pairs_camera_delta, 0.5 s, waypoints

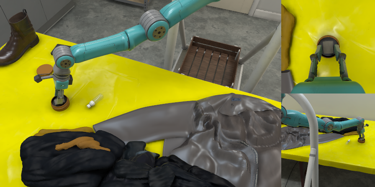R -381 17 1054, -32 69 65, -40 -72 57, 37. Camera 894, 1 -63 -78

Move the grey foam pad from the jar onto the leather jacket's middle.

position x=-1 y=+11 z=+14 rotation rx=+0.0 ry=-0.1 rz=+0.1
